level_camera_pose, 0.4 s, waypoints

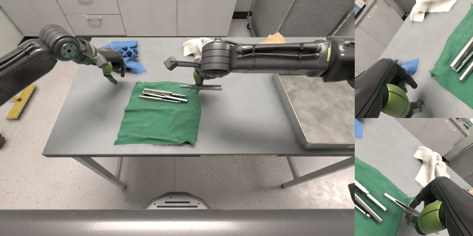R 71 446 409, 0 100 0, 1 0 100, 2, tips 15 35 124, 16 60 125, 6 45 63, -10 42 56, -22 42 51. L -212 449 452, 1 100 0, -51 0 -86, 13, tips 15 -27 124, 15 -67 126, 6 -43 74, -10 -41 66, -22 -39 60. Base. Head 0 58. Camera 1326, 0 85 53, 100 0 0
R518611352500600500501500600002t500500500i500500500m500500500r500500500l500500500 L447612363501600500449500414013t500500500i500500500m500500500r500500500l500500500 B500500500 E500500

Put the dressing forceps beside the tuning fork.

R496613351500600500514500599000t502513496i502488496r499500500 L444613363501600500448500415013r500500499l501500500
